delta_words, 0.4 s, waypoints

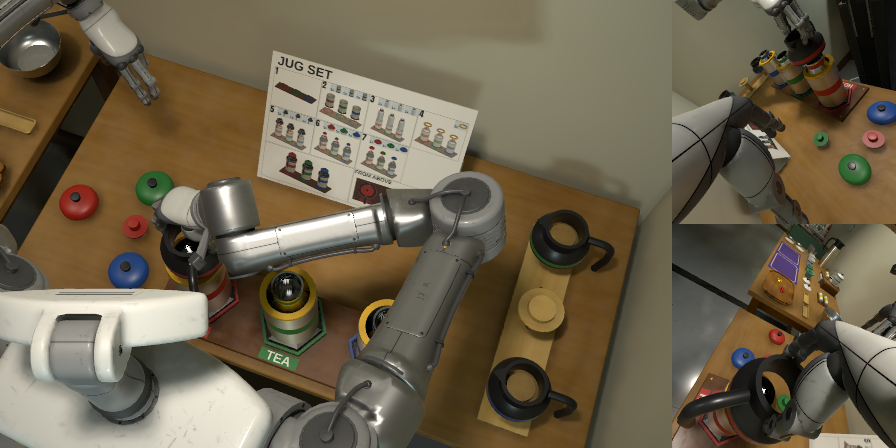R -256 1224 537, 1 100 -1, -85 2 53, 74, tips 11 7 134, 26 97 136, 7 98 135, -11 46 60. L -399 1221 861, 1 100 0, -77 1 64, 104, tips 9 10 133, 25 -113 135, 7 -113 135, -11 -44 71. Base. Camera 1528, 0 91 42, 100 0 0

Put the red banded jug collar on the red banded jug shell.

R left 16 down 11 away 1 cw 2 close 15t503542493i498479499m500477497r500500500 L near 1 tipaway 0t500500500i500500500m500500500r500500500 B500500500
